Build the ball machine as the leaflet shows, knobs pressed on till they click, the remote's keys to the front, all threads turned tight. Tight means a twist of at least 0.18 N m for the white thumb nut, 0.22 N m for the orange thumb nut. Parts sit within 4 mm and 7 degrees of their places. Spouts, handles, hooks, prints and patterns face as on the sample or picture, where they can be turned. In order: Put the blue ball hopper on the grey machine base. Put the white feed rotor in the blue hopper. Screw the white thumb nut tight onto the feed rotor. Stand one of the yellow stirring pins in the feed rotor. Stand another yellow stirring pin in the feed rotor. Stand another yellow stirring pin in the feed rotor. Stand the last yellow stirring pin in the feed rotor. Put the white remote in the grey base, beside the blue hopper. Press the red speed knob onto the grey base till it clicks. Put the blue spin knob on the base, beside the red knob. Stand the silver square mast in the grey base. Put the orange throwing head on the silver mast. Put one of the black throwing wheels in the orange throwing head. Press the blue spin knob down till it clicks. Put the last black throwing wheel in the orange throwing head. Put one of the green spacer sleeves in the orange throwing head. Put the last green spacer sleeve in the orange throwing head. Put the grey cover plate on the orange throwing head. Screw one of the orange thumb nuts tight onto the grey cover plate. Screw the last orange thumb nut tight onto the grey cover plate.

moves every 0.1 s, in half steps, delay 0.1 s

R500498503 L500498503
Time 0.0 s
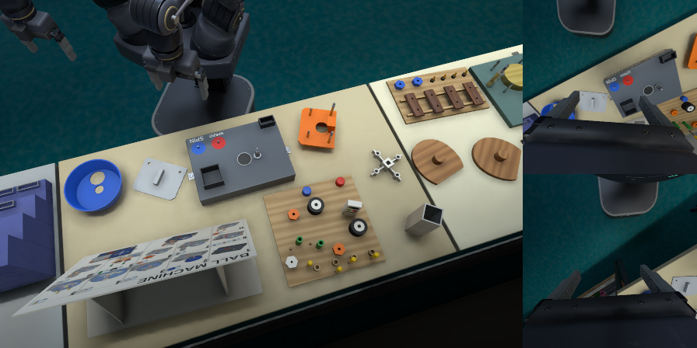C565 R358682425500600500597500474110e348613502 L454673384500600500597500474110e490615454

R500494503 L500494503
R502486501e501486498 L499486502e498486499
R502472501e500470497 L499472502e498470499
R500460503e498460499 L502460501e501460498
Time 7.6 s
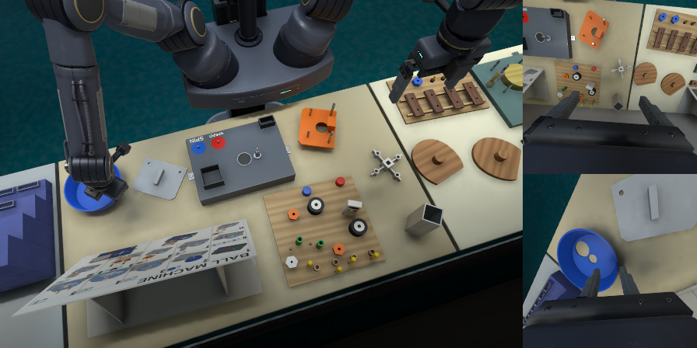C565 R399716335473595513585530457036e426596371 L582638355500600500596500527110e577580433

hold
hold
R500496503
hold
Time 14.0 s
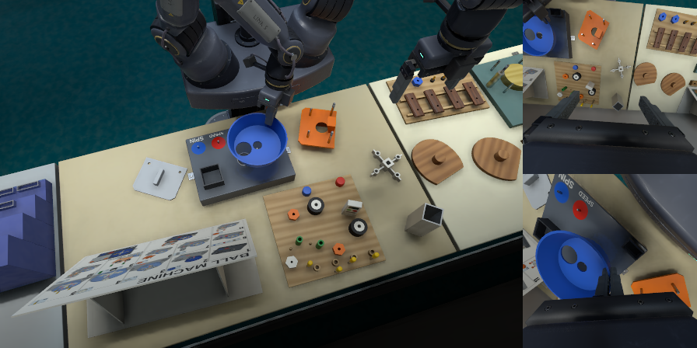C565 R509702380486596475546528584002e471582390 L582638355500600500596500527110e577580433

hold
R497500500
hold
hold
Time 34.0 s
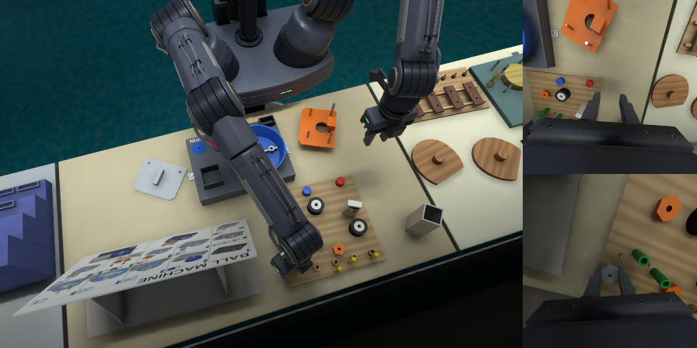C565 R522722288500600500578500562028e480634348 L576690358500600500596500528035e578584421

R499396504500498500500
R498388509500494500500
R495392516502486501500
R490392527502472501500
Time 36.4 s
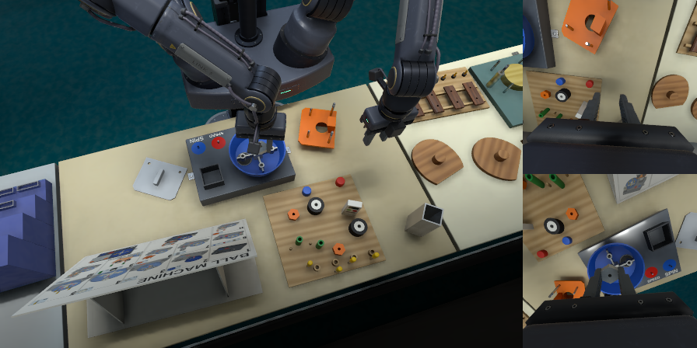C565 R501697359500600499401500489028e441590374 L575690358500600500596500528035e578584421

R486556549501452498500
R491546528500472500500
R497532510500490500500
R499516504
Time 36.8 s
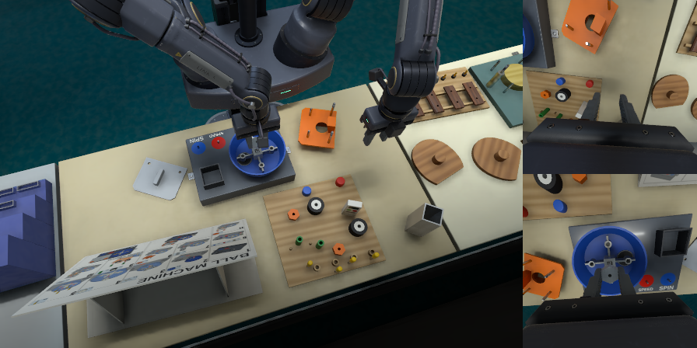C565 R500705364500600500404500472028e443593370 L575690358500600500596500528035e578584421

hold
R499498502
hold
hold
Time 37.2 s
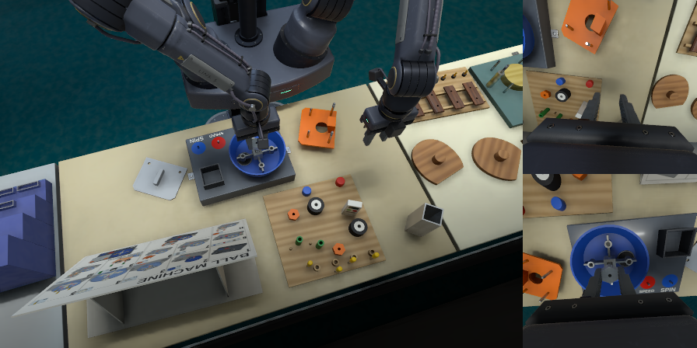C565 R500706364500600500404500472028e443593370 L575690358500600500596500528035e578584421

hold
R500500500
hold
R500500500
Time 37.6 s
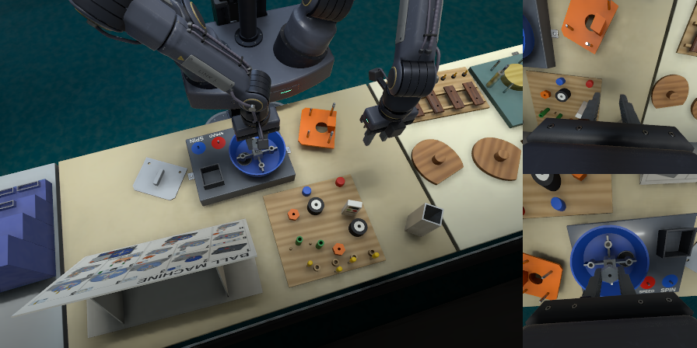C565 R500706364500600500404500472028e444593370 L575690358500600500596500528035e578584421

hold
hold
hold
hold
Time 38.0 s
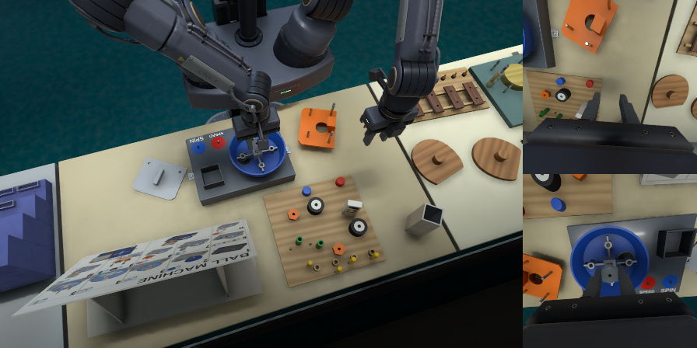C565 R500706364500600500404500472028e444593370 L575690358500600500596500528035e578584421

hold
hold
R500504500
R500512500
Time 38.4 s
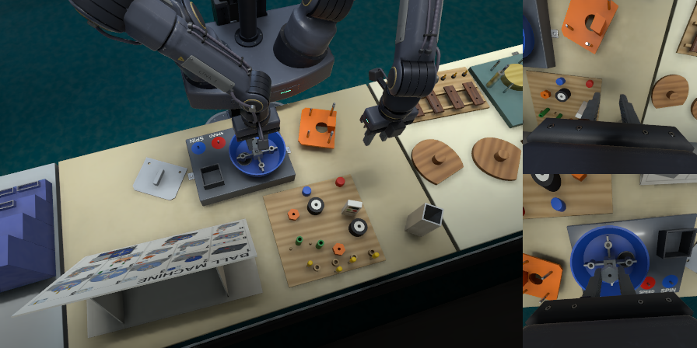C565 R500706364500600500404500472028e444593369 L575690358500600500596500528035e578584421

R500518500
R499520502
R498512503499500502500
R499504502
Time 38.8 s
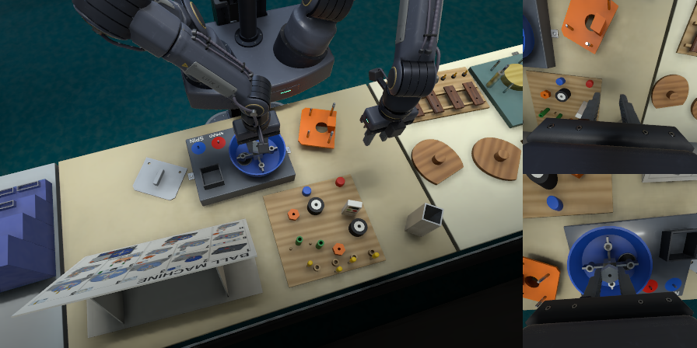C565 R500710364500600500404500472028e446595367 L575690358500600500596500528035e578584421

R499500502
hold
hold
hold
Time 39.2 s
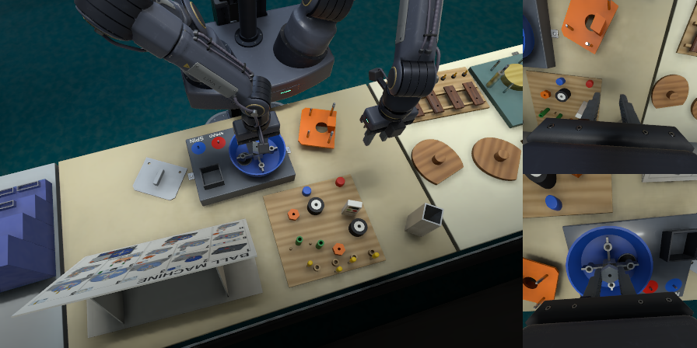C565 R500710364500600499404500472028e446595367 L575690358500600500596500528035e578584421

R499504502500500500507
R499508502500508500500
R500506500500546500500
R499504502499586502500
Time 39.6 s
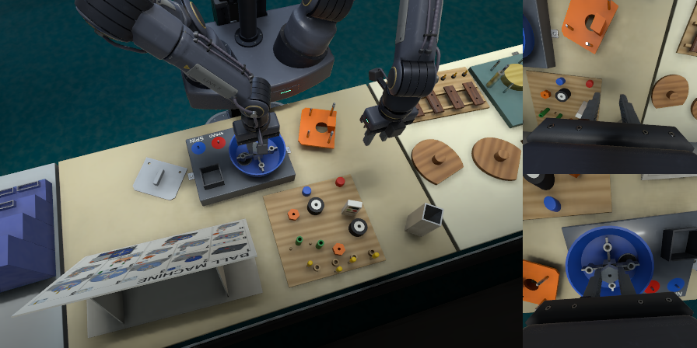C565 R500711364500600500401500486028e447595367 L575690358500600500596500528035e578584421

R499504502500606500500
R499504502500612500500
R500504500500614500500
R500504500500614500500
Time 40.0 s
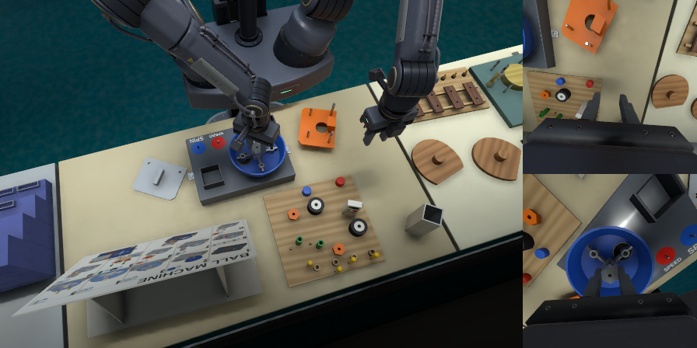C565 R500711364500600500420500560029e452591372 L575690358500600500596500528035e578584421

R500504500500614500500
R500504500500614500500
R500504500500612500500
R500504500500610500500
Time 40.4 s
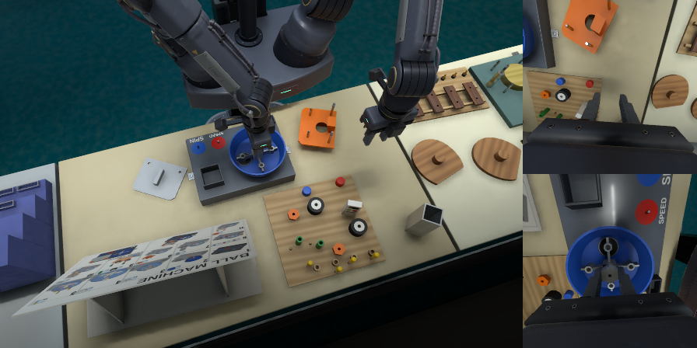C565 R500711364500600500500500600029e458588377 L575690358500600500596500528035e578584421

R500504500500612500500
R500504500500614500500
R500504500500612500500
R500504500498610499500
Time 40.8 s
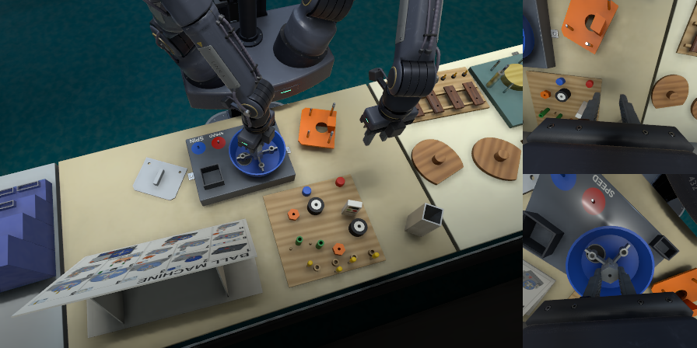C565 R500711364500600500574500568029e464585382 L575690358500600500596500528035e578584421

R500504500498612499500
R500504500500612500500
R498504499498614499500
R498504499498612499500
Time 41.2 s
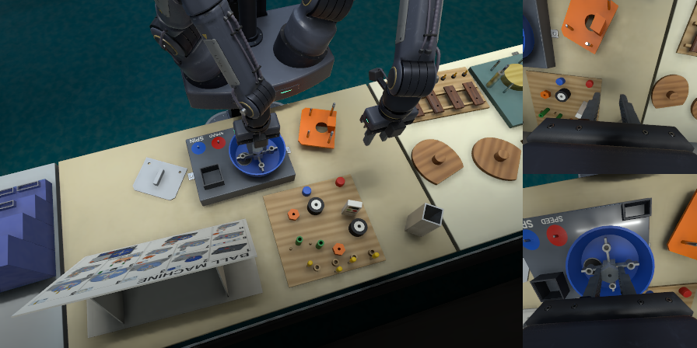C565 R500711364500600500600500492029e471584388 L575690358500600500596500528035e578584421

R498504499498612499500
R498504499498612499500
R498504499498614499500
R498504499498606499511
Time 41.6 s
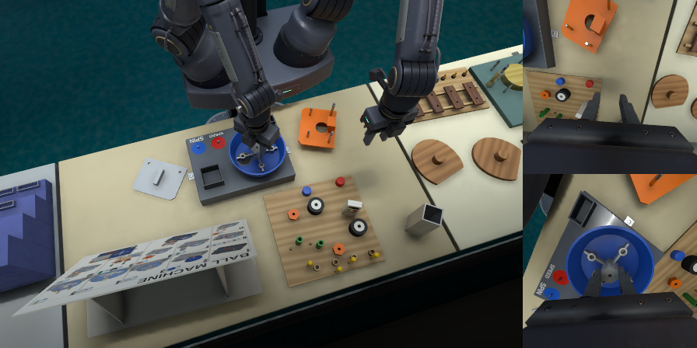C565 R500711364500600500569500428029e479583394 L575690358500600500596500528035e578584421

R498504499498566499500
hold
hold
hold
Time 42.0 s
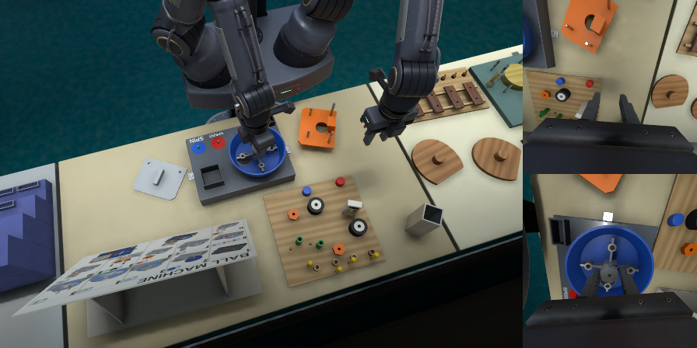C565 R500712363500600500546500411040e482584396 L575690358500600500596500528035e578584421

R499500502500500500500
hold
hold
R499498502500452500500
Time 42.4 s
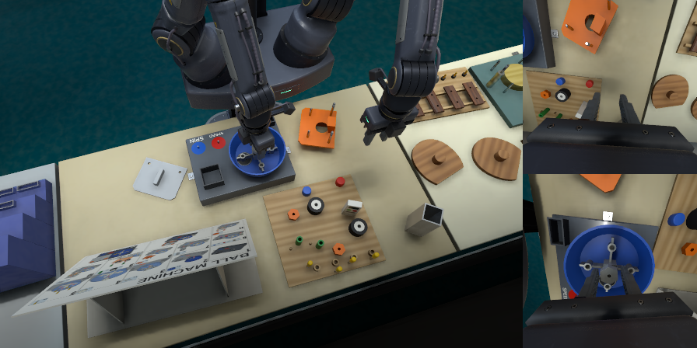C565 R500712363500600500546500411040e482584395 L575690358500600500596500528035e578584421

R499498502500404500500
R499498502500384500500
R499498502500382500500
R499498502500382500500
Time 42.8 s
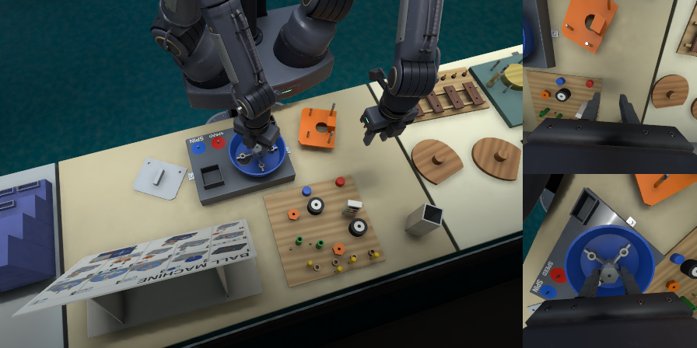C565 R500712363500600500595500469040e475584390 L575690358500600500596500528035e578584421

R499500502500382500500
R499498502500384500500
R499498502500384500500
R499500502500384500500
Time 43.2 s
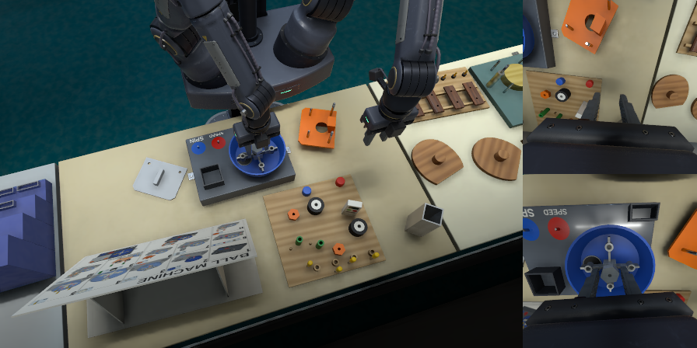C565 R500712363500600500585500553040e467585384 L575690358500600500596500528035e578584421

R499500502500382500500
R497498500500384500500
R499498502500382500500
R499498502500382500500
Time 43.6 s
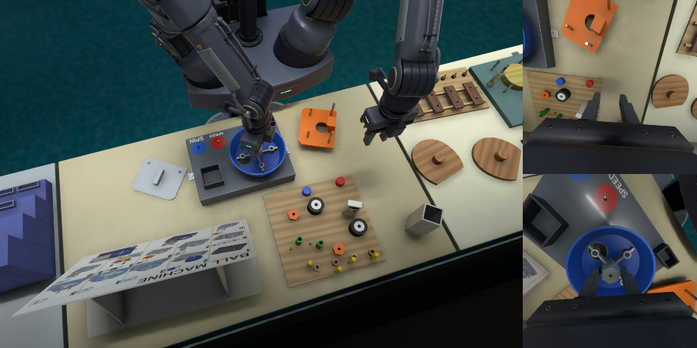C565 R500711363500600500514500599040e460587378 L575690358500600500596500528035e578584421

R499500502500384500500
R499500502500384500500
R499498502500382500500
R499498502500382500500
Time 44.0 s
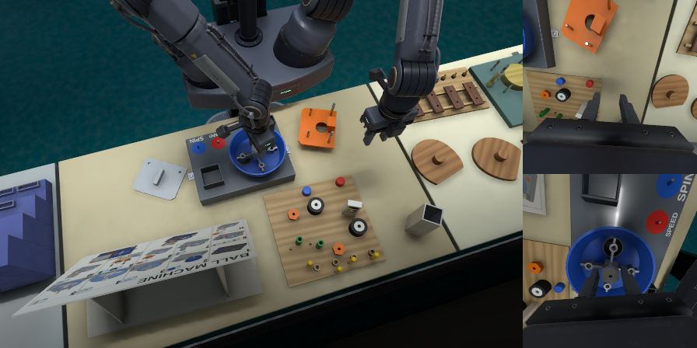C565 R500711363500600500433500574040e453590372 L575690358500600500596500528035e578584421

R499498502500382500500
R499500502500384500500
R499500502500384500500
R499498502500384500500
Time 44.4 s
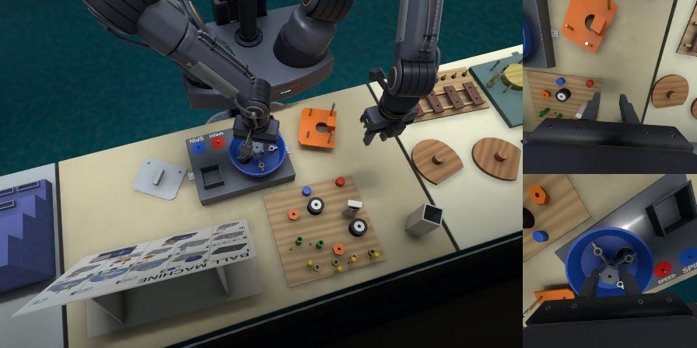C565 R500711363500600500400500496040e448595367 L575690358500600500596500528035e578584421

R499498502500384500500
R499498502500382500500
R500500503500388500460
R500500503500432500500
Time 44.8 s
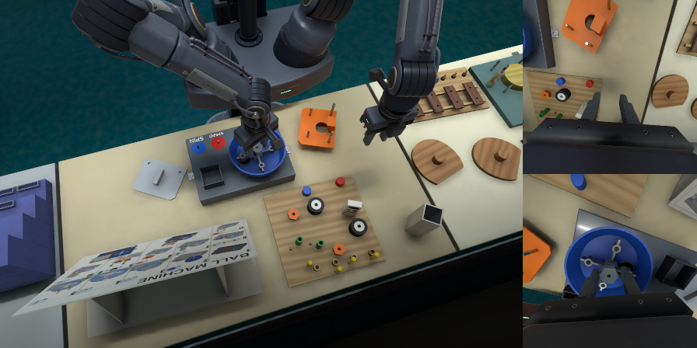C565 R500711363500600500437500423040e443599363 L575690358500600500596500528035e578584421

hold
hold
hold
R497498500500500500500
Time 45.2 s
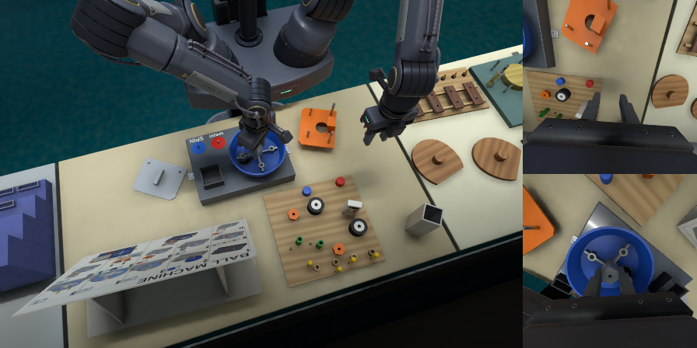C565 R500711364500600500446500416028e443600363 L575690358500600500596500528035e578584421

hold
hold
R497498500500550500507
R497498500500598500500
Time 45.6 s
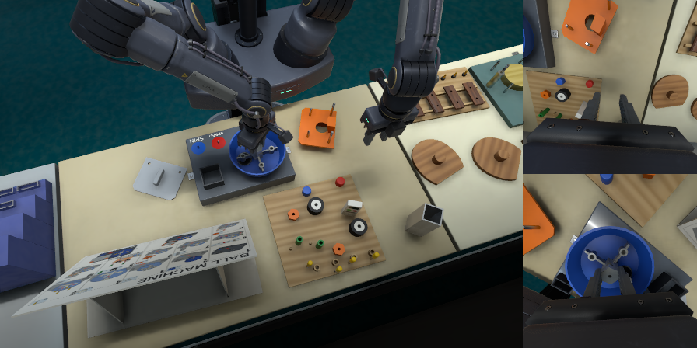C565 R500711364500600500436500423028e443599363 L575690358500600500596500528035e578584421

R497498500500620500500
R497498500500622500500
R497498500500622500500
R499500502500620500500
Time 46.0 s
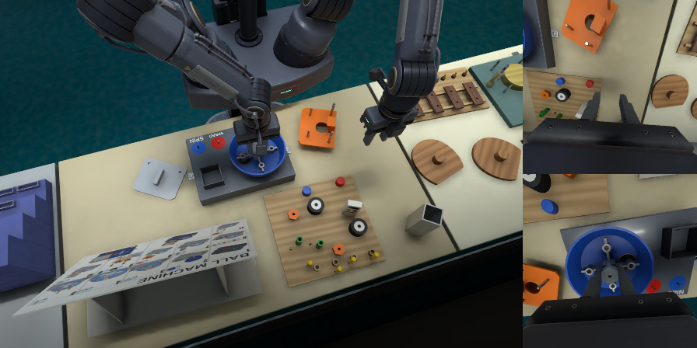C565 R500711363500600500400500500029e448594368 L575690358500600500596500528035e578584421

R499500502500618500500
R499500502500616500500
R499500502500616500500
R500500500500618500500
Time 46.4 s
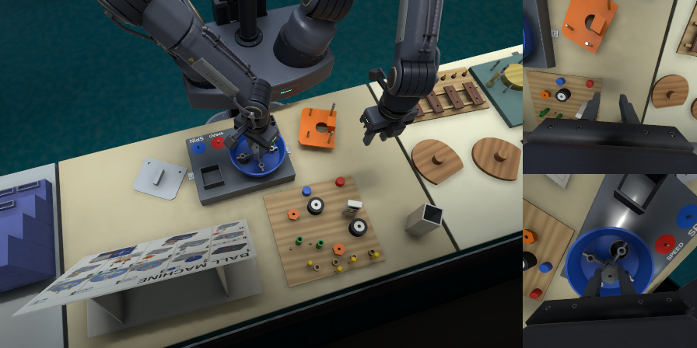C565 R500711364500600500444500583029e453590373 L575690358500600500596500528035e578584421

R500500500500618500500
R500500500500618500500
R500500500500616500500
R500500500500618500500
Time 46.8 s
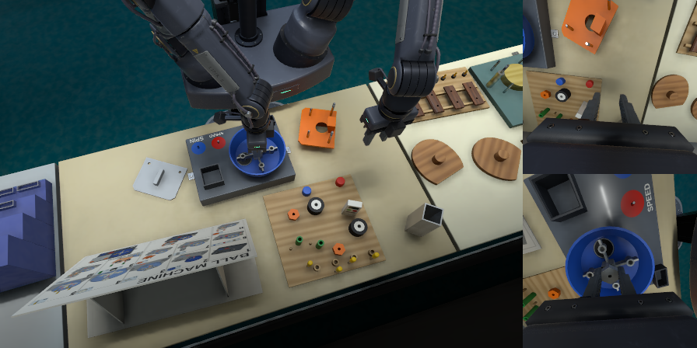C565 R500711364500600500518500598029e460587378 L575690358500600500596500528035e578584421

R500500500500616500500
R501500498500618500500
R500500497500616500500
R500500497500618500500
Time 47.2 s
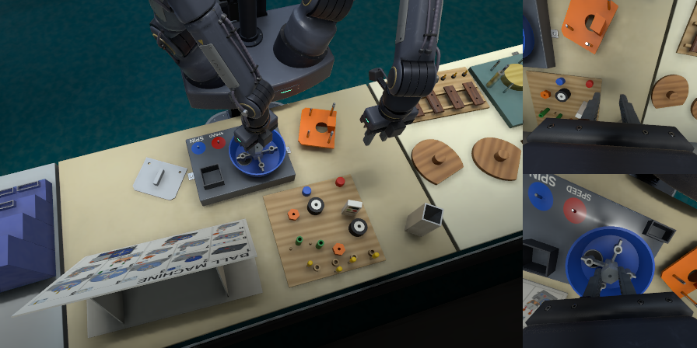C565 R500711364500600500587500550029e467585384 L575690358500600500596500528035e578584421

R500500497500618500500
R500500497500618500500
R500500497500618500500
R500500497500618500500
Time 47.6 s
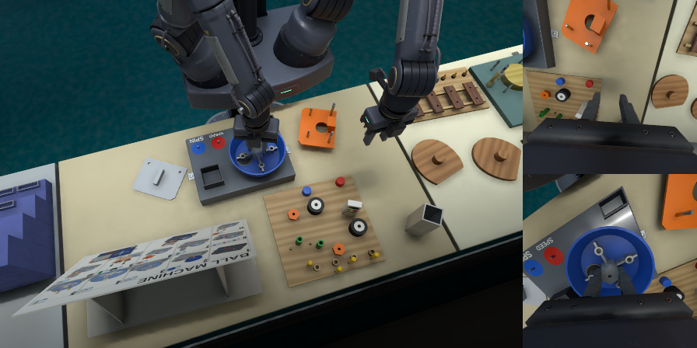C565 R500711364500600500594500466029e474583390 L575690358500600500596500528035e578584421

R497500498500618500500
R497500498500610500511
R497500498500568500500
R497500498500526500500
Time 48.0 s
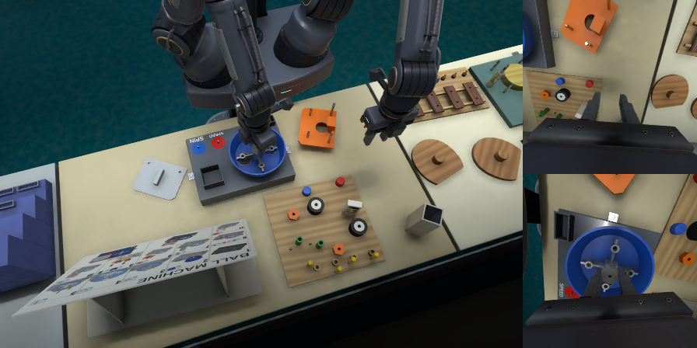C565 R500711364500600500547500412029e481584396 L576690358500600500596500528035e578584421

hold
hold
hold
hold
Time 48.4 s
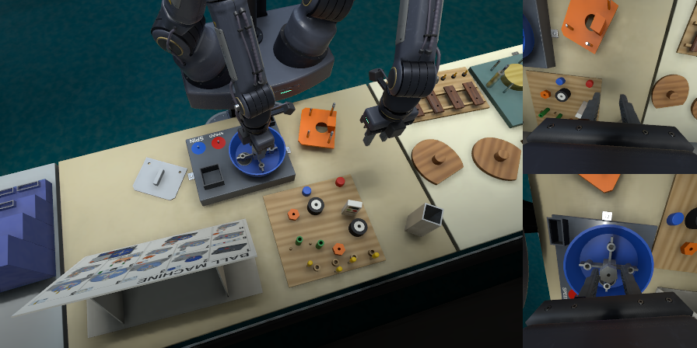C565 R500712363500600500546500411040e481584395 L575690358500600500596500528035e578584421

hold
hold
hold
hold
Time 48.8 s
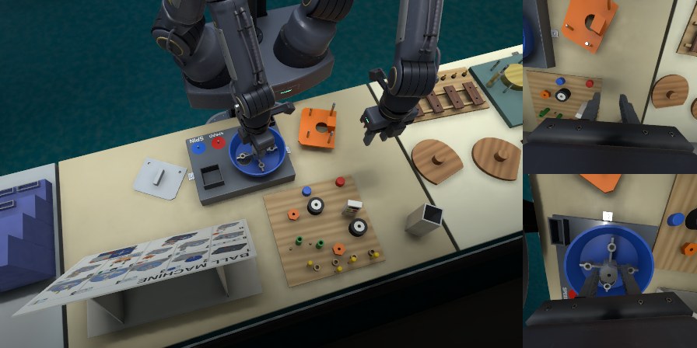C565 R500712363500600500546500411040e481584395 L575690358500600500596500528035e578584421

R498498503
hold
hold
R499500502
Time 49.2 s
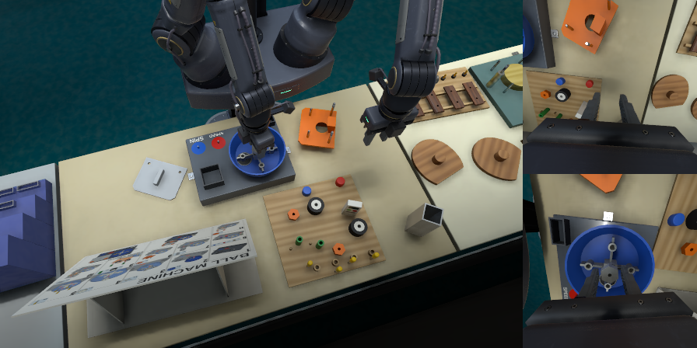C565 R500711364500600500546500411040e481584396 L575690358500600500596500528035e578584421

hold
R499500502500492500500
R499500502500452500500
R499498502500408500500
